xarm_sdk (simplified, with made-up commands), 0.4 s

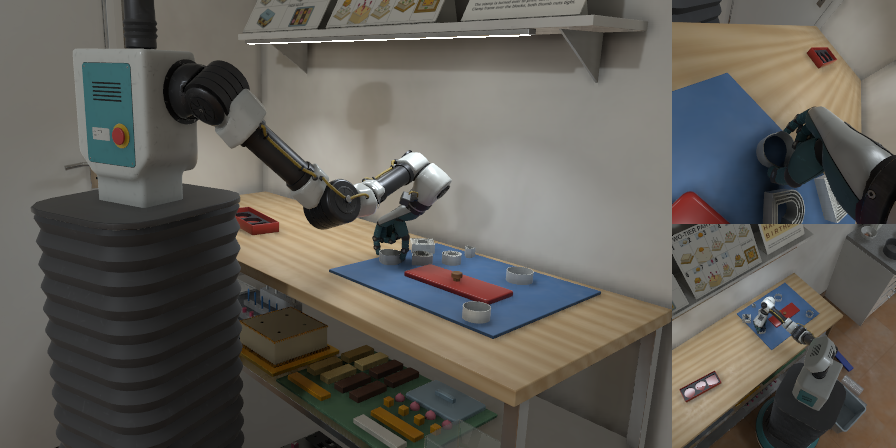R 490 -336 31, 0 0 -100, 9 100 0, 37, tips 15 12 124, 15 83 126, 7 43 74, -10 40 66, -21 39 60. Base. Camera -915 -1019 500, 83 50 -25, 52 -85 1
arm.set_servo_cartesian([490.5, -335.5, 30.9, 179.9, 0.1, 174.9])
arm.set_gripper_position(325)
arm.move_thumb(14.8, 11.6, 124.4)
arm.move_index(14.9, 83.3, 125.7)
arm.move_middle(6.5, 43.3, 73.8)
arm.move_ring(-10.1, 40.2, 65.7)
arm.move_little(-21.2, 39.4, 59.5)
base.move(0.0, 0.0, 0.0)

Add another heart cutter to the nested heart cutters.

arm.set_servo_cartesian([490.5, -335.1, 49.2, 179.9, 0.1, 175.0])
arm.set_gripper_position(187)
arm.move_thumb(15.7, 17.3, 124.4)
arm.move_index(15.9, 77.2, 125.7)
arm.move_middle(6.6, 43.3, 68.7)
arm.move_ring(-10.1, 40.1, 60.8)
arm.move_little(-21.3, 39.4, 56.2)
